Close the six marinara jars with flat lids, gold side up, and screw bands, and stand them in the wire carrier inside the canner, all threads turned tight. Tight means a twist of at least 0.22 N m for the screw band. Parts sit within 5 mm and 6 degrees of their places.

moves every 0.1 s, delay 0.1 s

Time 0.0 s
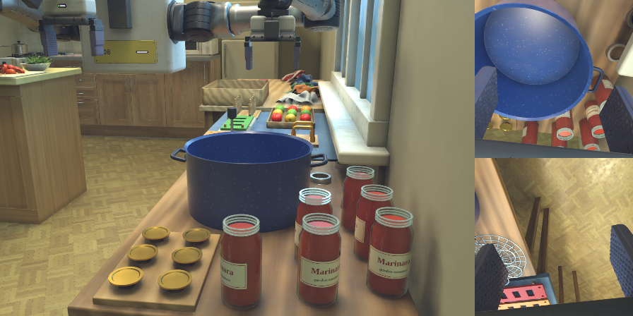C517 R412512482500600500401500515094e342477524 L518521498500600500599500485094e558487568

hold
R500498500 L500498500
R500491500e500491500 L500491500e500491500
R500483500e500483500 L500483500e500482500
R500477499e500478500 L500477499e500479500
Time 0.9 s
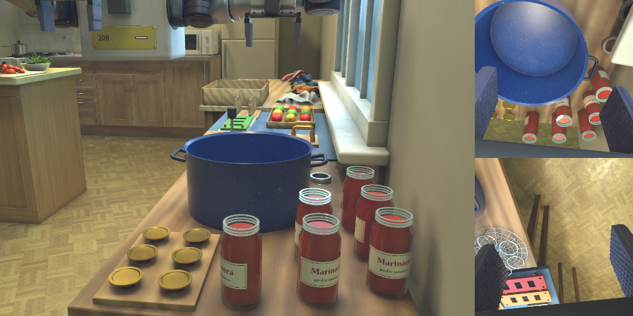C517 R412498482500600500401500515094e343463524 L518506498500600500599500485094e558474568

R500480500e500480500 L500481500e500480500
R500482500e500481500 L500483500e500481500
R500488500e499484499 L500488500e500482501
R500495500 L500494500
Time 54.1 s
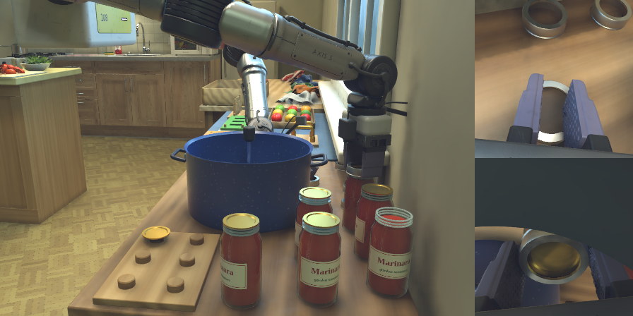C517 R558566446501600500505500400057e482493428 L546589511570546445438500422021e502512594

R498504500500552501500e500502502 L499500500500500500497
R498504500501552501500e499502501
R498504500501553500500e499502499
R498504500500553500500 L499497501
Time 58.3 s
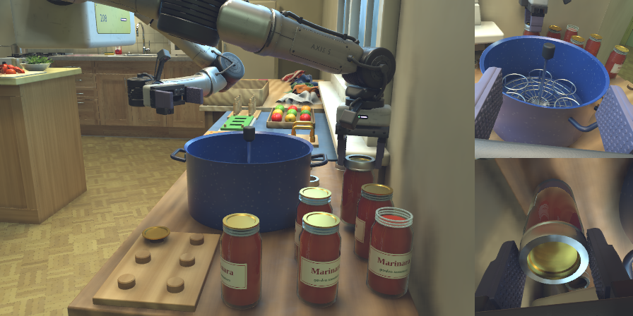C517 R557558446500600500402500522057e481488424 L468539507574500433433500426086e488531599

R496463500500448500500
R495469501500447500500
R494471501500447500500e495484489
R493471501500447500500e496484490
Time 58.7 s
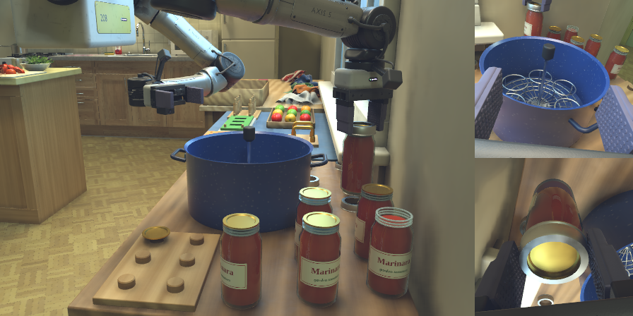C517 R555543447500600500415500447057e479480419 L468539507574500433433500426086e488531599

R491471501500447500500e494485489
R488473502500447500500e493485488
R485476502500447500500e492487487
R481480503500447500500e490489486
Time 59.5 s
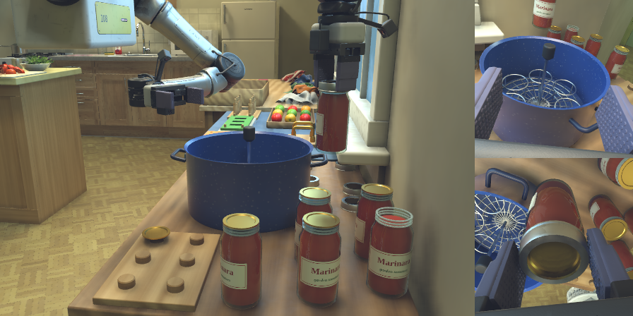C517 R538525449500600500565500424057e469471406 L468539507574500433433500426086e488531599

R472499504500447500500e486498486 L505500482
R472499504500447500500 L510500467
R472499503500447500500 L516500454500499500500
R472499503499447500500 L523500447e502495460
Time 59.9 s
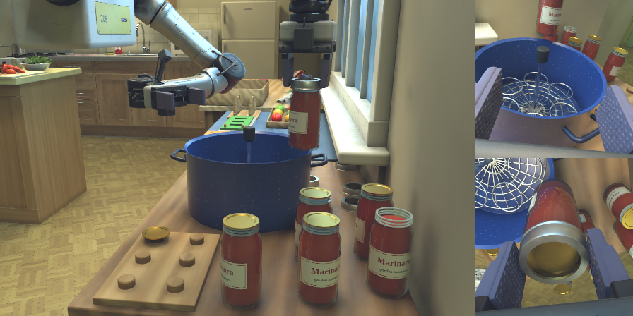C517 R527525451500600501599500484057e462471400 L471539497574500433433500426086e489532588

R472499504499447500500 L528500447500498500500e503491460
R470499505500447500500 L532499449
R466499505500447501500 L535500451501499500500
R465499505500456501500 L538500453
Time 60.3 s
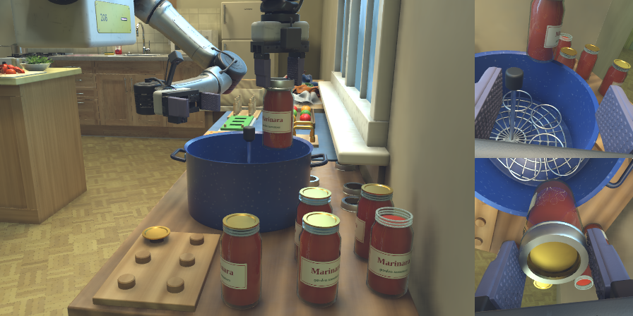C517 R514526453500600500580500560057e456471395 L484539474576500435435500424086e490528572

R467499505500472500500e484496489 L541500456
R476499503500486500500 L539500462500500500488
R489498501 L533500471
L522500482500500500460
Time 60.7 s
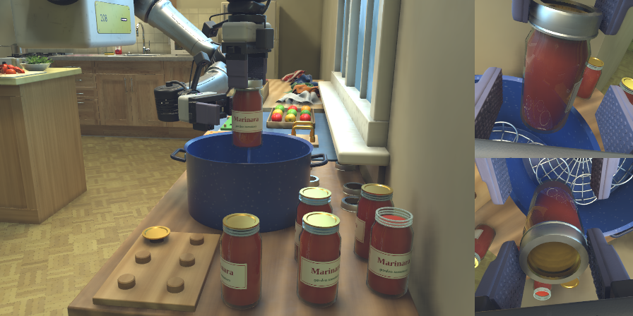C517 R501526455500600499552500586057e451470391 L500539456577500436436500423086e490524561

L510500493500500500460e502493493
L502500499500500500460e502496498
L500500500500500500460
L500500500500500500460
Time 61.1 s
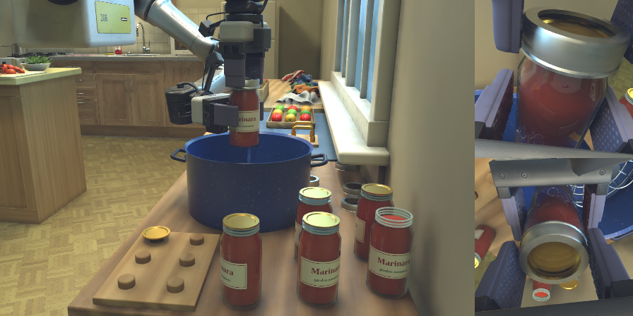C517 R502526455500600500552500585057e451470391 L504539453577500436436500423060e491522559

L500500500500500500490
R500499500500508500500 L501500500500500500490
R500499500500521500500 L500500500500500500490
R500499500500535500500
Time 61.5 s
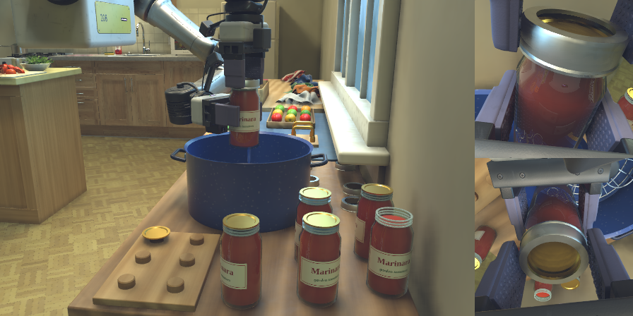C517 R502526455500600500559500580057e451471391 L504539453577500436436500423059e491522559

R500499500500546500500
R500499500500551500500e500500500
R500499500500552500500
R500499500501552500500 L501500500
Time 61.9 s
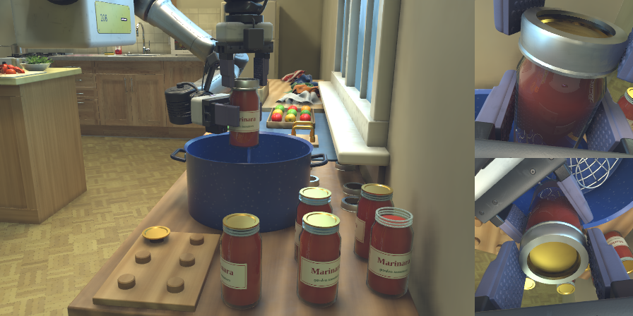C517 R501526455500600500597500524057e451471391 L504539453577500436436500423059e490522559

R500499500501552501500e500500500
R500499500500553501500
R500499500500553501500
R500499500500553500500
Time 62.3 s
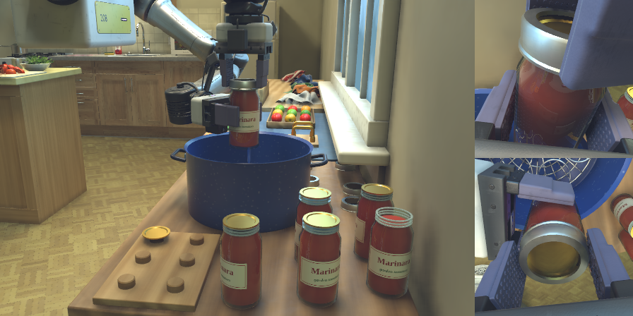C517 R502526455500600500585500448057e451472391 L504539453577500436436500423059e491522559

R500499500500553501500e500498499
R500499500501552501500
R500498500501553500500
R500498500501553500500
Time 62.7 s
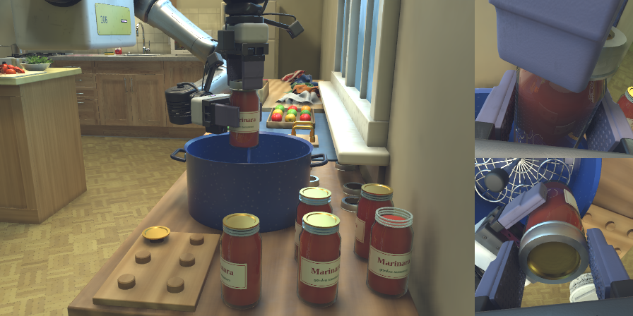C517 R502526455500600500522500403057e451472391 L504539453577501436436500423059e491523559

R500499500501553501500
R500499500501553501500e500499500
R500499500501553500500
R500499500500552500500
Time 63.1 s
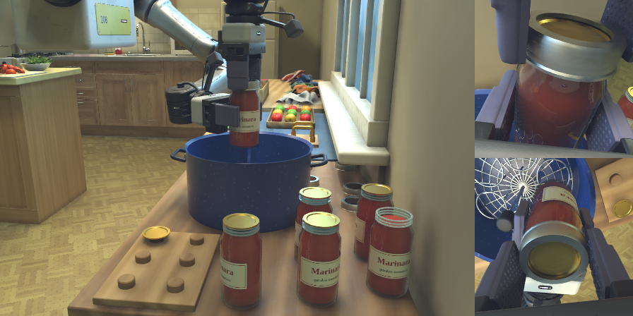C517 R502526455500600500446500416057e451473391 L504539453577500436436501423059e491522559

R500499500500552500500
R500499500500553500500 L500500500500500500500
R500499500500553500500e499499499
R501499500500549500500
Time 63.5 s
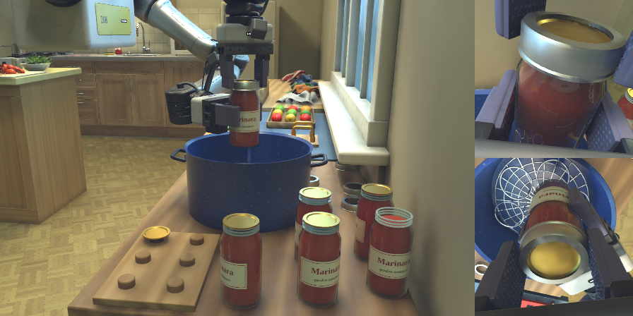C517 R501526455499600500402499480057e451474391 L504539453577500436436500423059e491522559

R501499500500541500500
R501499500500530499500
hold
R500499499500506500500
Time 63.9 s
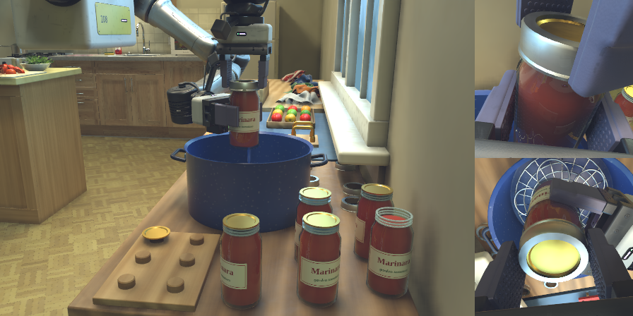C517 R502526455500600500405500530058e451474391 L504539453575500434434500425059e491522560

hold
hold
hold
hold
L501499499
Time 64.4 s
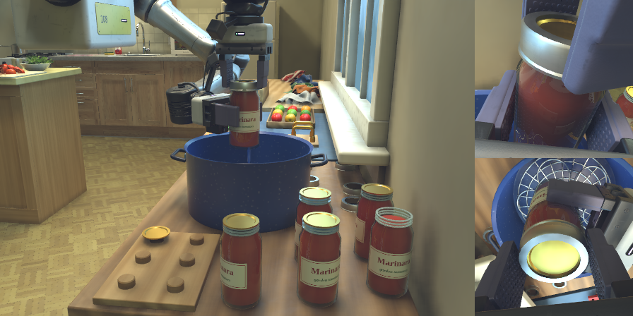C517 R502526455500600500405500531058e451474391 L504539453576500435435500424059e491522560

hold
hold
hold
L501499500500498500515
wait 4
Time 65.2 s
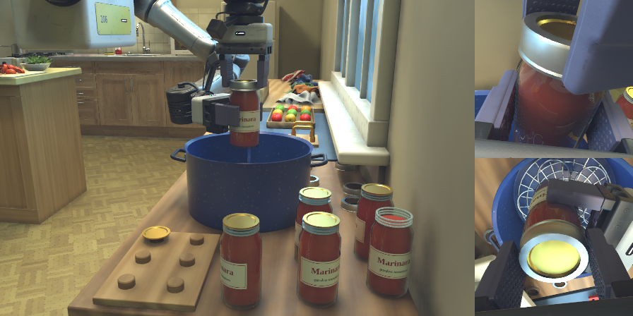C517 R502526455500600500405500532058e451475391 L505538453576500435435500424069e491522559

hold
L494500505500500500512
L484500514
L473501526
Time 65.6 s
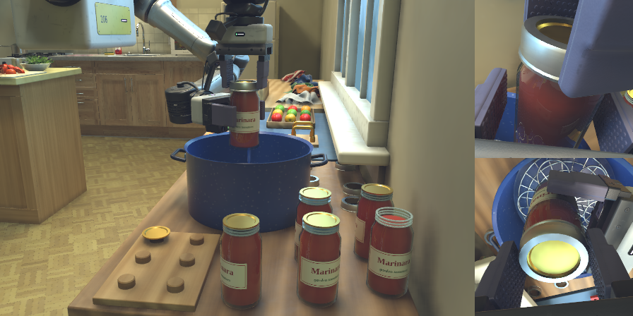C517 R502526455500600500405500533058e450475391 L503538454577500436436500423086e491523561

L464501536e498510523
R500506500499496500500 L460500542e497510527
R500520500499489500500 L461500545500501500500e497511530
R499534501500479500500 L463501548e497512532
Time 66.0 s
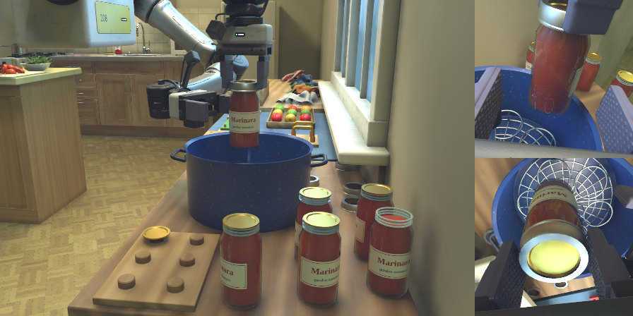C517 R502529455500600499404500528058e451476392 L487539470576500435435500424086e490528573

R500545501500468500500 L467500551500501500500e498510535
R500544500500469500500 L471500553500502499500e498507538
R500536500500479500500 L476500554e498504541
R500526500500489500500 L482499549499501500500e497501538
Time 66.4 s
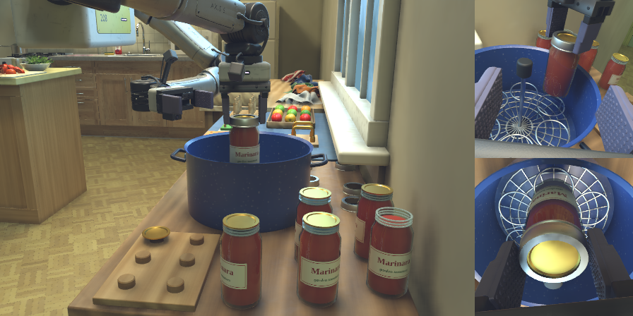C517 R501547455500600500401500487058e452483393 L473539493575500433433501425086e489531589

R500519500 L489499538e498499531
R501513499 L494500524
R501510499
R500506499 L500500501
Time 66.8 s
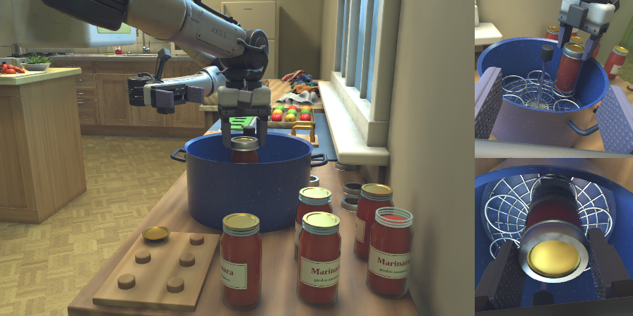C517 R502556455500600500402500481058e453486394 L468539507574500433433500426086e489531599

R500502499
hold
hold
hold
hold
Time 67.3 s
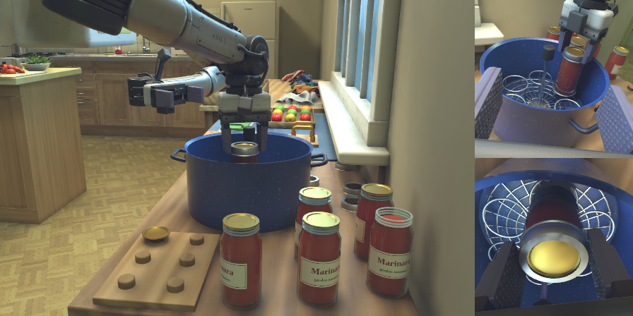C517 R501558455500600500402500481058e453487394 L468539507574500433433500426086e489531599

R500506500
R500513500
R500514500501500500500
R500510500
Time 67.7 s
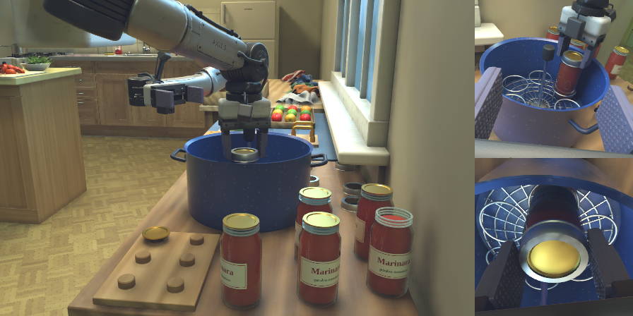C517 R501562455500600500402500481058e453489395 L468539507574500433433500426086e489531599

R501506500
R501504500500500500510
hold
hold
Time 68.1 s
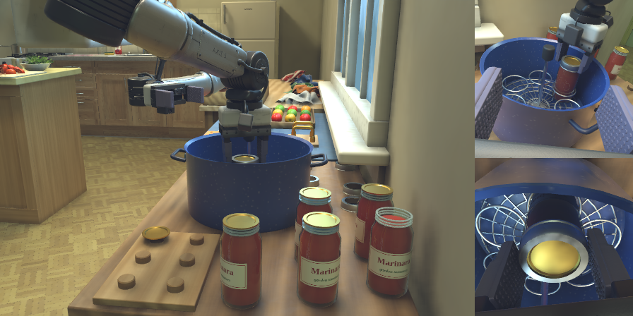C517 R502564455500600501402500482060e453490395 L469538507574500433433500426086e489531599

hold
R500498500
R501485502500499500500
R504470506500497500500
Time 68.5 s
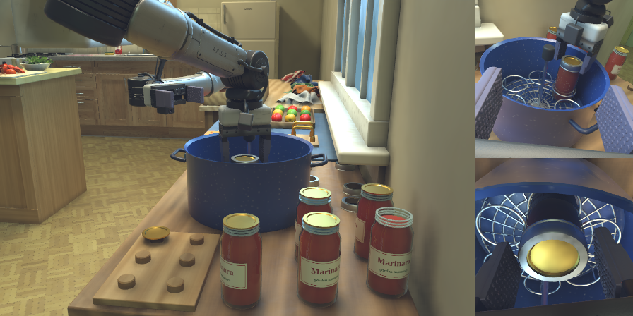C517 R502562456500600501402500481068e453489395 L468539507574500433433500426086e489531599

R512461515500493500500e515480506
R519459526500487501503e526481515
R527465537500480500500e535485525 L501500501
R532475544500476500500
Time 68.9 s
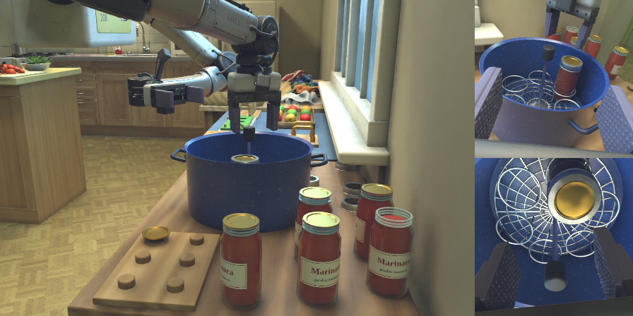C517 R510545466500600501407500462070e463482401 L469539507574500433433500426086e489531599

R534484547499474500500
R535491549500474500500
R536496550500474500500
R536499550500474499500
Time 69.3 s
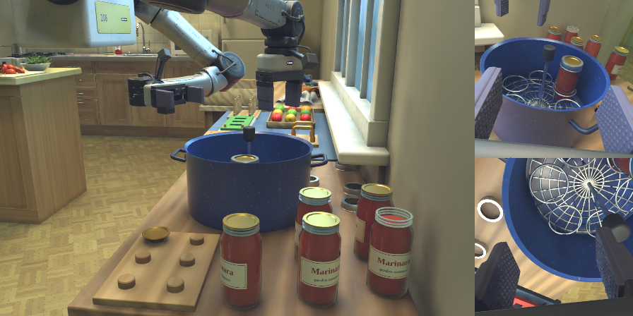C517 R525541487499600500429500429071e480481420 L469539507574500433433500426086e489531599

R534503547500475499500e528501551
R531510543500476500500e522504549
R527527536500476500500e516513546
R521544528500475499500
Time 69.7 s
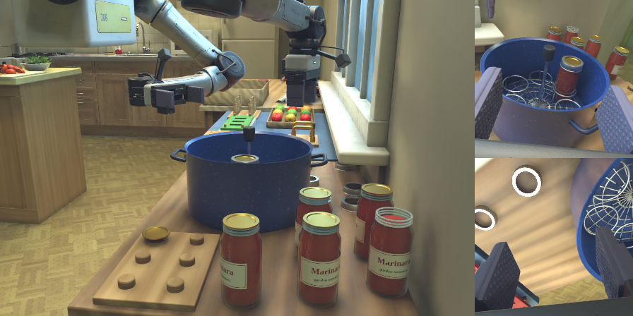C517 R539546506499600500460500408071e491484442 L469539507574500433433500426086e489531599

R514554519500474499500
R509560512500475499500
R505562506500478499500
R503561503500483499500e494531524
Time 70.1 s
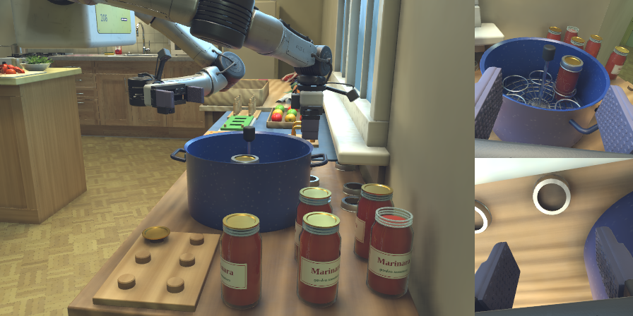C517 R544570513500600500496500400071e491498456 L469539507574500433433500426086e489531599

R501551500500490499500
R501538499500496499500
R500521498
R500507499500500500500
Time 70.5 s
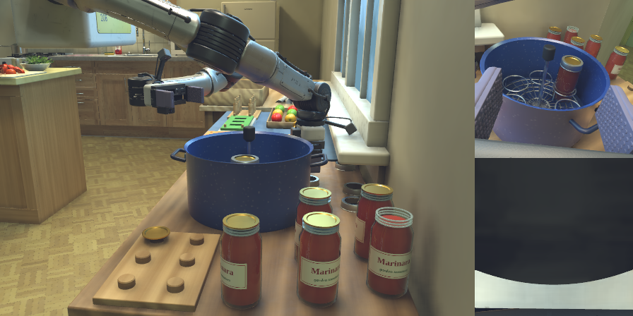C517 R544587513500600500506500400071e489507463 L469539507574500433433500426086e489531599

hold
R500500499
R500502499
R500508498
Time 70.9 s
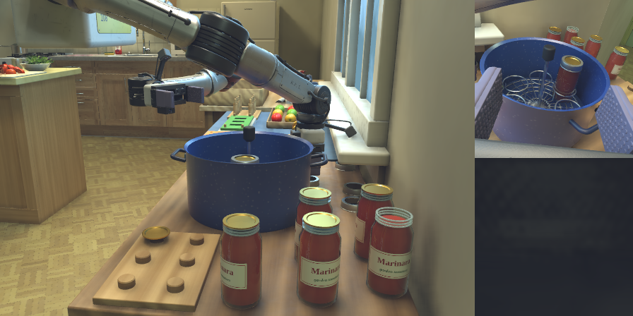C517 R544587513500600500506500400071e488507464 L469539507574500433433500426086e489531599

R500515499
R499517499
R499514500
R500510500
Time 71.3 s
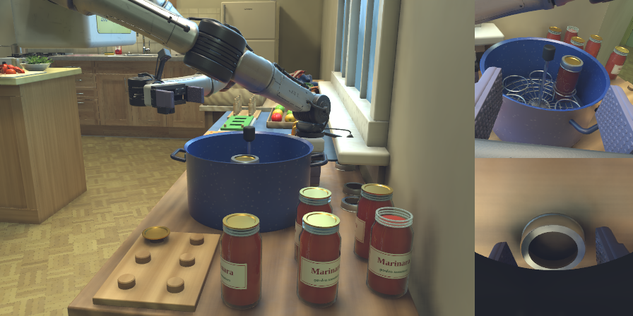C517 R544594513500600500506500400071e487511467 L469539507574500433433500426086e489531599

R500507500500500500460
R500503499500500500460
R500500500500500500460
hold
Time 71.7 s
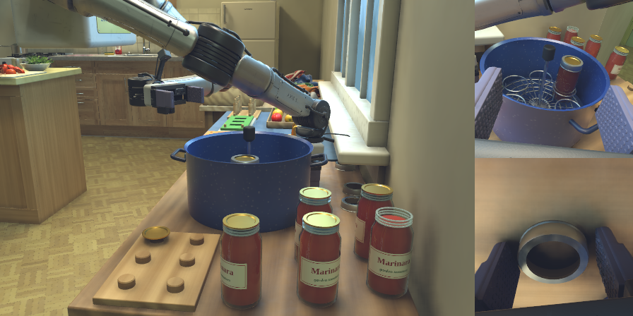C517 R544595512500600500506500400061e486512468 L469539507574500433433500426086e489531599

R501500500500500500460
R500500500500500500460
R500500500500500500490
R500500500500500500490
R500500500500500500490
hold
